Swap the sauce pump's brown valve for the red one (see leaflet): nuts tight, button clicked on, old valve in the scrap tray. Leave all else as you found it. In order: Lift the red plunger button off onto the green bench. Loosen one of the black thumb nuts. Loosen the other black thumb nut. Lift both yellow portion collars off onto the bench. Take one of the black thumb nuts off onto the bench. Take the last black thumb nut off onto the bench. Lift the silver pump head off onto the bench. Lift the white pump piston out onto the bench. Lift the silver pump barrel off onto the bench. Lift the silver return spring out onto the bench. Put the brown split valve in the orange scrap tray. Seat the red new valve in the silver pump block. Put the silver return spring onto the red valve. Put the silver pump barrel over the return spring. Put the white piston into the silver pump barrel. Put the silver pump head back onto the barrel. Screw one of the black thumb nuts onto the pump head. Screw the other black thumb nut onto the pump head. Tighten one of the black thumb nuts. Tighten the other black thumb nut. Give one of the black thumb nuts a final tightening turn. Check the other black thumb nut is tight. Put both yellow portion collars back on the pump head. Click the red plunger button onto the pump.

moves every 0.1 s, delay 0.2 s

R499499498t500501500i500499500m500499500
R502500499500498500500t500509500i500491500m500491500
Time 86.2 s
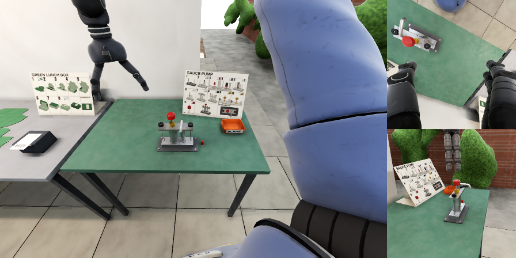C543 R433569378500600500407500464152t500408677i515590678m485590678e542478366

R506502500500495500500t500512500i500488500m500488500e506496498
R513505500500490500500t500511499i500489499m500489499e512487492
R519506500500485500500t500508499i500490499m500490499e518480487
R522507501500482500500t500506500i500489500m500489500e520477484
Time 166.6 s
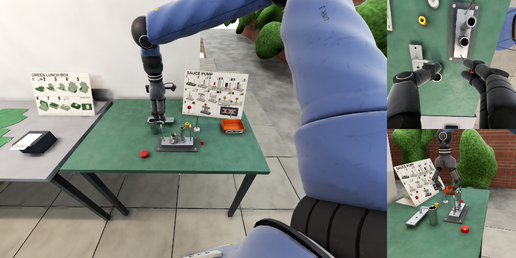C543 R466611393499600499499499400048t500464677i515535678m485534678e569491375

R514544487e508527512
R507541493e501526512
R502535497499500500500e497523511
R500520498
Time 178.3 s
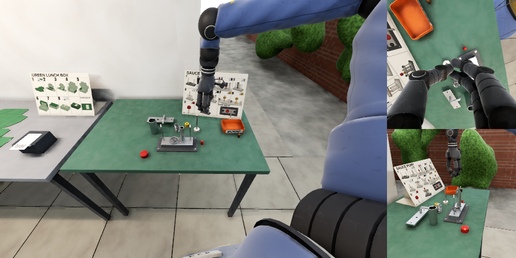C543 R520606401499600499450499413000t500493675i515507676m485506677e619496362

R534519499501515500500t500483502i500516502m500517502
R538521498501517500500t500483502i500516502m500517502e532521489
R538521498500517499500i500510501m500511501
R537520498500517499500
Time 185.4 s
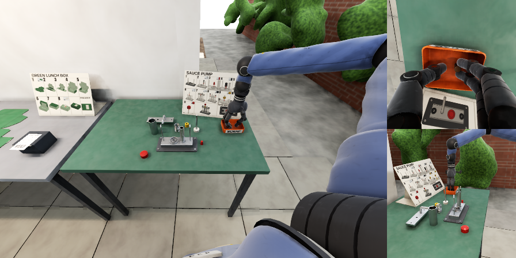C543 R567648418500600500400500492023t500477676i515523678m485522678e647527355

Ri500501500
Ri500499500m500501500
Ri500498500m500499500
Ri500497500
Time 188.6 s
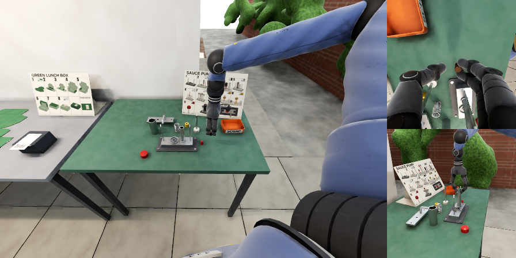C543 R528636393500600497487497401024t500476676i515523677m485522678e625510365

R482501487499482501500i500499500
R481502487499482501500
R483501488499484501500e485497506
R486500490500486500500
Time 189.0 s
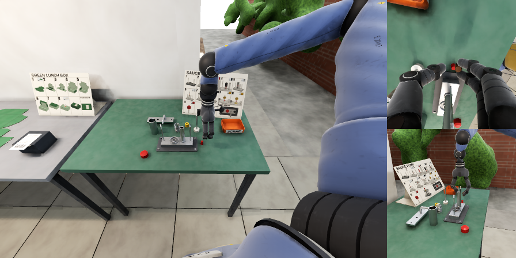C543 R520637387501600496516496401024t500476676i515523678m485523678e618508369

R491500493500491500500
hold
R499499499500499501500
hold
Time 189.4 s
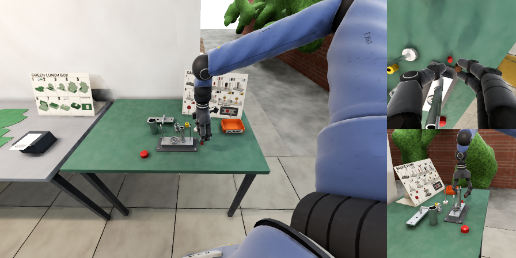C543 R516638384502600496533496406024t500476676i515523678m485523678e611506371

hold
R498505499e503514505
R497513499m500500499e504526509
R498520499e501525509
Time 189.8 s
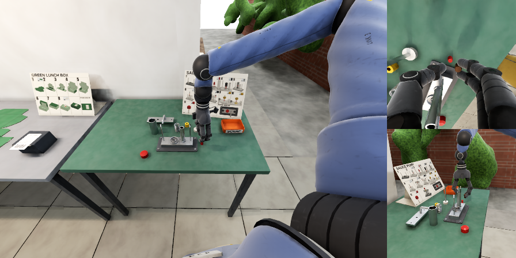C543 R515638384501600496533496406024t500476676i515523678m485523678e611506371

R500521499
R500515499
R499507499m500500501
R499502498i500499499
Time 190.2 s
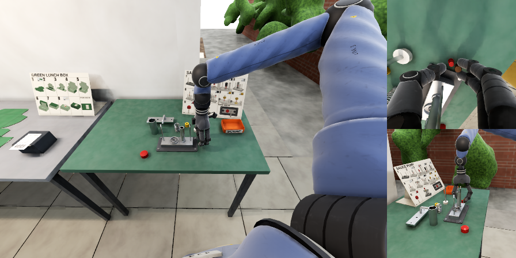C543 R515647384501600496533495406024t500476676i515523678m485523677e611515374

hold
hold
hold
hold
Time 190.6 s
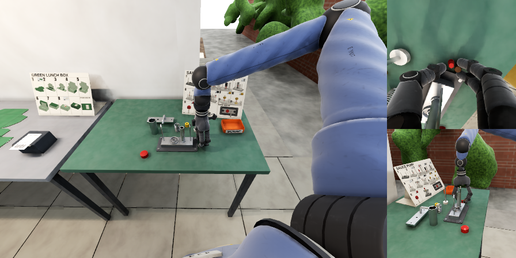C543 R515648384501600496533496406024t500476676i515522678m485522678e611516375

Rt500505500i500496500m500495500
Ri500496501
Rm500495500
Rt500505500i500496500m500495500
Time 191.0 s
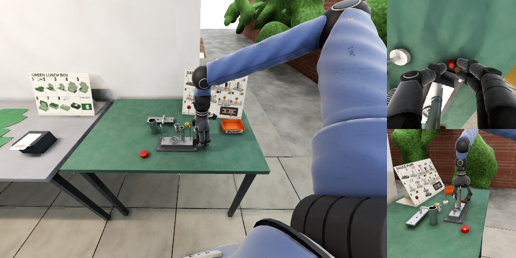C543 R515648384501600496533496406019t500479676i515520678m485520678e611516375

Ri500495500m500495500
Rt500504500i500495500m500494500
Rt500505500i500495500m500494500
Ri500495500m500494500
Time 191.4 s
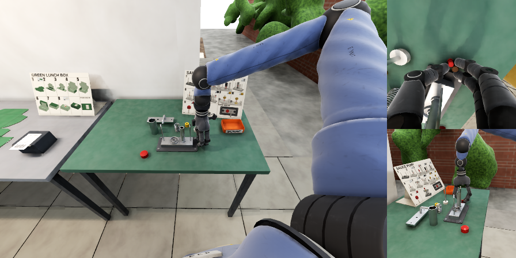C543 R515648384501600496533496406008t500484676i515515678m485514678e611516375

Rt500499500i500494500m500495500
Rt500502499i500497499m500498499
R500499499t500506497i500496498m500497498
Rt500510496i500496497m500496497
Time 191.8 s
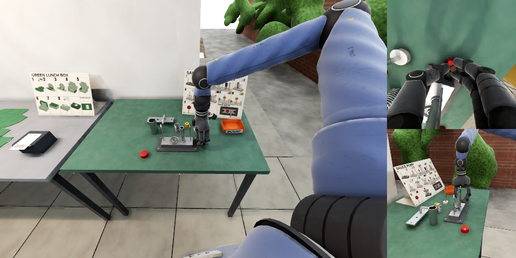C543 R515648384501600496533496406004t500484677i515511679m485509679e611516375

Ri500495497
Ri500494497m500495498
hold
hold
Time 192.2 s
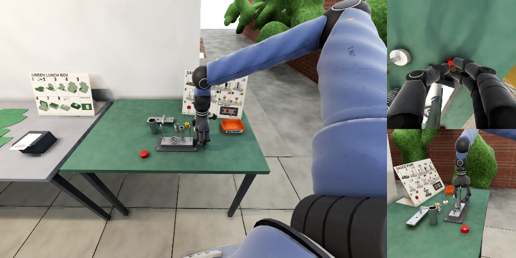C543 R515648384501600496533496406002t500487676i515512678m485509678e611516375

R499489499
R499478499
R498464499500501500500e505483491
R496453499e504476489
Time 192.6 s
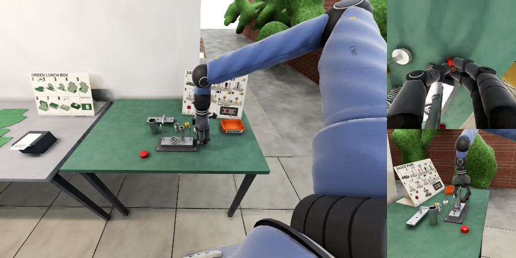C543 R515645384501600496533496406002t500487676i515512678m485509678e611516375

R492447499500502500500e501473488
R488448498500503499500
R483451499500504499500
R477453499499505499500
